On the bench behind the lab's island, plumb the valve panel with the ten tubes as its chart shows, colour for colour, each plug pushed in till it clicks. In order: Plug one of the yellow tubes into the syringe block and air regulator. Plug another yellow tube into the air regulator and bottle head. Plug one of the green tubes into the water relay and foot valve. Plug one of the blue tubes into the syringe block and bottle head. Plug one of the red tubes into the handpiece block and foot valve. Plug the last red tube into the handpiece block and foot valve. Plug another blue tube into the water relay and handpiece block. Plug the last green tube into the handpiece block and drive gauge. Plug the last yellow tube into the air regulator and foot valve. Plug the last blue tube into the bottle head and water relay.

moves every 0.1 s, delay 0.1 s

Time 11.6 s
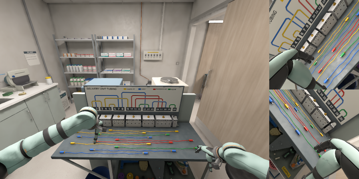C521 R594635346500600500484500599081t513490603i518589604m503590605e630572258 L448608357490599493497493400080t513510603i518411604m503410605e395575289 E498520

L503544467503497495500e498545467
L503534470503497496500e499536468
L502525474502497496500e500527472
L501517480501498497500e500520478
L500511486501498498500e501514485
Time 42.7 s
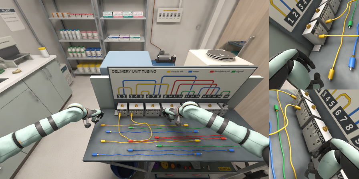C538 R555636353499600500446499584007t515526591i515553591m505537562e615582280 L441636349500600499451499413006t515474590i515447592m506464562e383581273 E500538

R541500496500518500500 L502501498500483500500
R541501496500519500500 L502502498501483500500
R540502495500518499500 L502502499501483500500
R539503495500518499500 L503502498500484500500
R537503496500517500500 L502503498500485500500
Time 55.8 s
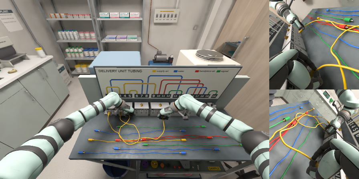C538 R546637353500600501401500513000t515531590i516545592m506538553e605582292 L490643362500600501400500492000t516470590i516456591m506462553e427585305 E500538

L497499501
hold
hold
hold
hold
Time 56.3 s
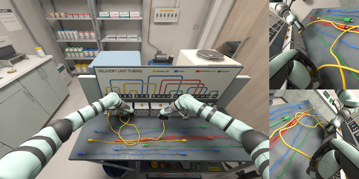C538 R546637353500600500401500513000t515531590i516545592m506538553e605581291 L490643361500600500400500491000t516470590i516455591m506462553e425586303 E500538

L497499499i501505498
L497499497t499498499i500500499m500501503
L498499497t499503500i499494500m500501507
R497498499 L498498497t500505500i499493500m499500507
R491497498500499500500 L497491496i499493500m499500505
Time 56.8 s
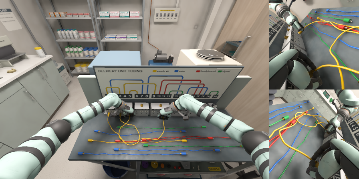C538 R546638352500600500401500513000t515531590i516545592m506538553e605581290 L490643359500600500400500491000t515470590i515452591m506464557e424586302 E500538

R483496498 L494484495
R472495499500498500500 L481484494500499500500i500499500m500500502
R462494499 L465487493
R456496499500498500500 L456492492499499500500
R453497499501497500500 L453496492499498500500m500500501
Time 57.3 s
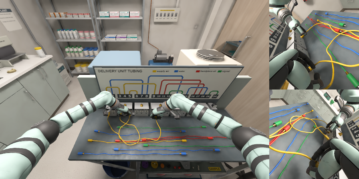C538 R531636352500600500401500511000t515531590i516545592m506538553e600582294 L479637356500600500401500490006t515474590i515447592m505463562e414584299 E500538

R454498499501497500500 L453498492
R455499499500498500500 L454499493500499500500
R457502500500498500500 L456501493500498500500
R462505502501498500500 L459502493
R476509504501498500500 L468502494500499500500
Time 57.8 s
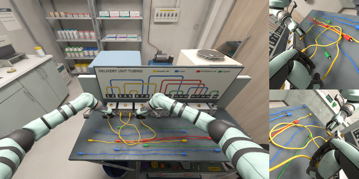C538 R507637352501600500400501505000t515531590i516545592m506538553e583584302 L454637353500600500401500486006t515474590i515447592m505463562e398583290 E500538

R491511505 L479502496
R499507503 L491500498
hold
hold
hold
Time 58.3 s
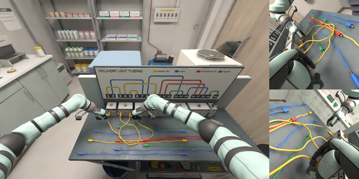C538 R502641354501600500400500504000t515531590i516545592m506538553e575586304 L446638351500600500401500486006t515474590i515447592m505463562e393582285 E500538

hold
L500499499
hold
hold
hold
R502499499
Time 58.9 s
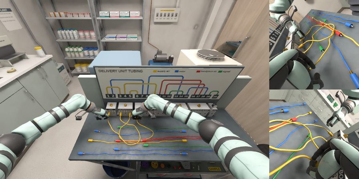C538 R502641354500600500400500504000t515531590i516545592m506538553e575586304 L446638351500600500401500486006t515474590i515447592m505463562e393582285 E500538

R503500500
R503500501500501501500
R501499502
R501499502500500500500
R501499502
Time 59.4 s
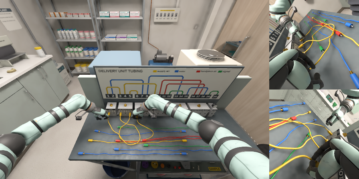C538 R503642355500600500400500505000t515531590i516545592m506538553e575586303 L446638351500600500401500486006t515474590i515447592m505463562e393582285 E500538

R501498502
R501498502
R501499503
R501498503
R500498504
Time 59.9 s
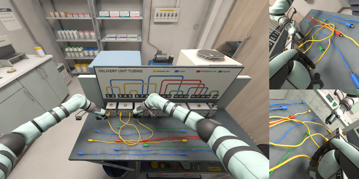C538 R503642357500600500400500505000t515531590i516545592m506538553e574586304 L446638351500600500401500486006t515474590i515447592m505463562e393582285 E500538

R500498506
R500498508
R502499510
R503499511
R503499512
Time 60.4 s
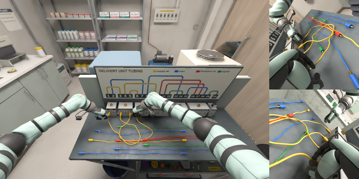C538 R503642361500600500400500504000t517531590i516545592m506538553e571585307 L446638352500600500401500486006t515474590i515447592m505463562e393582287 E500538

R502500509
R503498509 L501499501
hold
R503498508
R502498504
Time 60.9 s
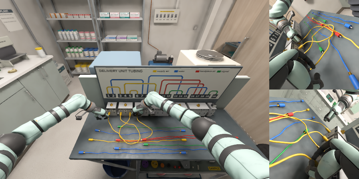C538 R503642362500600501400500504000t517531590i516545592m506538553e569585308 L446638352500600501401500486006t515474590i515447592m505463562e393582288 E500538

R502498501
R502498500
hold
hold
R501498498t499506498
